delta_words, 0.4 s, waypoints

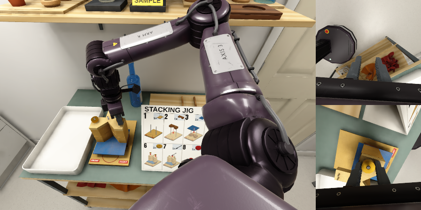R -159 474 375, 0 100 0, 34 0 -94, 29. L -431 481 -36, 0 100 1, -75 0 66, 30. Base. Head -49 46. Camera 1512, 0 72 69, 100 0 0

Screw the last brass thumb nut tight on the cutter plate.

R right 0 cw 54 close 11 L right 0 B500500500
